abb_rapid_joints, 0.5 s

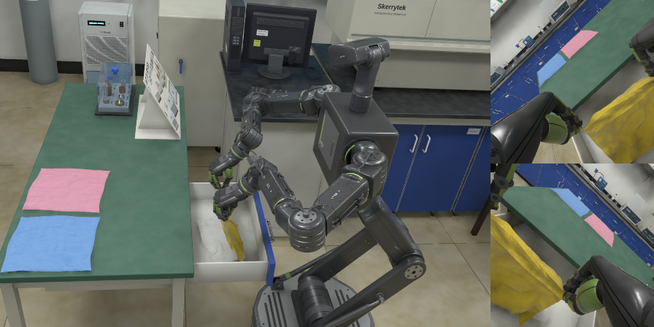R joints 62 40 -80 124 33 -85 75, 432 -93 843, -1 0 -100, 99 10 -1, 0, tips 16 33 124, 23 45 124, 7 46 125, -10 43 56, -22 42 51. L joints 81 46 -92 127 43 -78 79, 437 118 887, 0 0 -100, -99 13 0, 0, tips 14 -42 124, 26 -46 124, 7 -47 126, -10 -43 56, -22 -42 51. Torso joints 382. Base. Camera 626 1366 1918, -16 -82 -55, -99 13 9
T_ROB_R: MoveAbsJ [61.7,39.5,-79.6,123.9,32.6,-85.4,75.4], vmax, fine, tool0;
T_ROB_R: g_MoveTo 0.0;
T_ROB_R: Set_thumb [16.0,32.9,123.9];
T_ROB_R: Set_index [23.0,44.9,123.9];
T_ROB_R: Set_middle [7.5,46.2,124.9];
T_ROB_R: Set_ring [-9.9,43.1,55.7];
T_ROB_R: Set_little [-21.7,41.6,51.0];
T_ROB_L: MoveAbsJ [80.5,46.1,-91.8,127.4,43.1,-78.0,78.9], vmax, fine, tool0;
T_ROB_L: g_MoveTo 0.0;
T_ROB_L: Set_thumb [13.7,-41.5,124.1];
T_ROB_L: Set_index [25.8,-46.3,124.4];
T_ROB_L: Set_middle [6.6,-47.0,125.5];
T_ROB_L: Set_ring [-10.0,-43.2,55.9];
T_ROB_L: Set_little [-21.9,-41.7,50.7];
Set_torso [382.4];
Set_base [0.0,0.0,0.0];

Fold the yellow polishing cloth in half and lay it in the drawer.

T_ROB_R: MoveAbsJ [61.7,38.8,-79.1,118.8,31.3,-81.4,72.9], vmax, fine, tool0;
T_ROB_R: Set_thumb [17.6,54.3,115.7];
T_ROB_R: Set_index [19.6,37.0,119.9];
T_ROB_R: Set_middle [4.4,36.8,119.2];
T_ROB_R: Set_ring [-10.0,43.4,55.5];
T_ROB_R: Set_little [-21.2,41.1,51.4];
T_ROB_L: MoveAbsJ [80.2,44.9,-91.9,122.4,41.6,-74.8,76.7], vmax, fine, tool0;
T_ROB_L: Set_thumb [18.5,-70.0,110.0];
T_ROB_L: Set_index [18.3,-33.4,117.9];
T_ROB_L: Set_middle [3.9,-33.0,116.8];
T_ROB_L: Set_ring [-9.9,-42.7,55.9];
T_ROB_L: Set_little [-21.6,-41.6,50.7];
Set_base [0.1,0.0,0.0];
